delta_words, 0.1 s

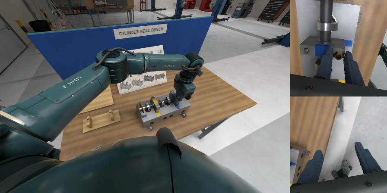R 472 178 190, 20 95 25, 76 1 -65, 58. L 187 406 354, 0 100 0, 24 0 -97, 21. Base. Head 10 49. Camera 567, 0 75 66, 100 0 0

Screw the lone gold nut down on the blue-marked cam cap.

L right 0 ccw 30
